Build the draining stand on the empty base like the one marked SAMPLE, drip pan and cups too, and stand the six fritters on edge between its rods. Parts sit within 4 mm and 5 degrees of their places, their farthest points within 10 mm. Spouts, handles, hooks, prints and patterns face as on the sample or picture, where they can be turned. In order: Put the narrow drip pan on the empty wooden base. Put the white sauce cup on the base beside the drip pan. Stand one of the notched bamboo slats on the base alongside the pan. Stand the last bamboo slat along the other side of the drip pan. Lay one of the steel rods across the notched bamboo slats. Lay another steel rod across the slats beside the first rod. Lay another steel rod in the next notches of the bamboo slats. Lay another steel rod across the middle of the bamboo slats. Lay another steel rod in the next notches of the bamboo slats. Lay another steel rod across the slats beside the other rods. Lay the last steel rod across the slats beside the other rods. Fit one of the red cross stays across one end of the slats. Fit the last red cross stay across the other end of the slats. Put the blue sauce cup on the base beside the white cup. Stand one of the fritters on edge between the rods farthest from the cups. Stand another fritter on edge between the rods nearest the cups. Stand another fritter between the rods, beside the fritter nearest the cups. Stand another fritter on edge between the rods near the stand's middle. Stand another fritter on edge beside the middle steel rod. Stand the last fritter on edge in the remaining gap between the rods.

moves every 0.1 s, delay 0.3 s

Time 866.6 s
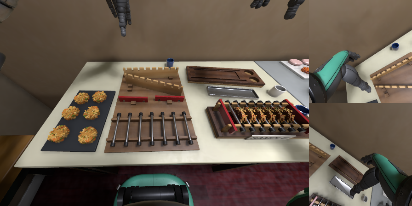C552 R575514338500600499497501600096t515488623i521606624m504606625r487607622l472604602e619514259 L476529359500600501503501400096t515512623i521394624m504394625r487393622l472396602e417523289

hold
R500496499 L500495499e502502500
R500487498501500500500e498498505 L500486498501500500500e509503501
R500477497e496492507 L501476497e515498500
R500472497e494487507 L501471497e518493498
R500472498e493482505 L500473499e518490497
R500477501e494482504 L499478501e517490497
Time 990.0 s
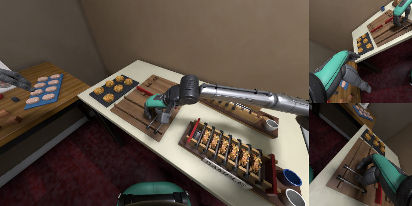C548 R501596314501600500416500555018t515531625i524563626m506563626r490540566l479539559e604547282 L400550298500600501459501409096t515512623i521394624m504394625r487393622l472396602e382512194

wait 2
R500500500t500507500i500494500m500494500
hold
Rt500507499i500494499m500494499
Rt500507499i500493499m500494499
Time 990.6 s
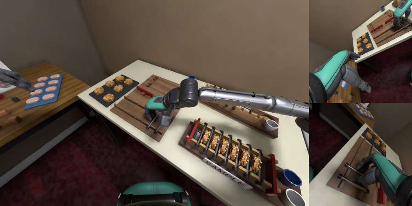C548 R501598314501600500416501555018t515531625i524563626m506563626r490540566l479539559e604548281 L400550298500600501459501409096t515512623i521394624m504394625r487393622l472396602e382512193

Rt500502500i499499500m500496500
Rt501506498i499498499m500498499l500500499
Rt501508497i498497499m499498498r500500497l500500497
Rt501510497i499495499m499496498
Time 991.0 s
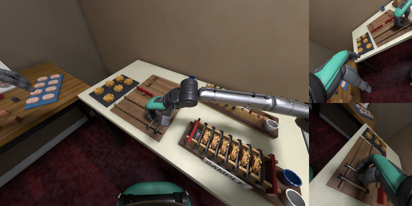C548 R501598314501600500416501555005t515537625i525556626m507557626r490540566l479539559e604548281 L400550298500600501459501409096t515512623i521394624m504394625r487393622l472396602e383512193

Rt501508498m500495498r500500497
Rr500500497l501501498
hold
hold
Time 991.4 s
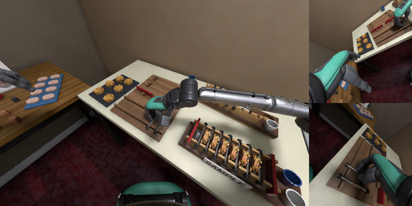C548 R501598314501600500416501555005t515538625i524557626m506557626r490540564l479539557e604548281 L400550298500600501459501409096t515512623i521394624m504394625r487393622l472396602e383512193

R501488500r500501498l500501498
R504476500
R518469503500501501500
R534471505
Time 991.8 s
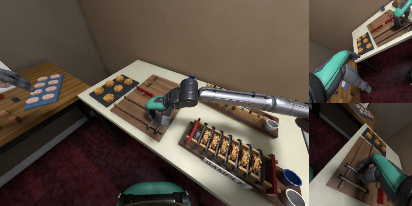C548 R501598314501600500416501555004t515537625i524556626m507556626r490540561l479540555e604548281 L400550298500600501459501409096t515512623i521394624m504394625r487393622l472396602e383512193

R548474507500502501500e533481466
R554478507
R557482508500502501500
R558486508
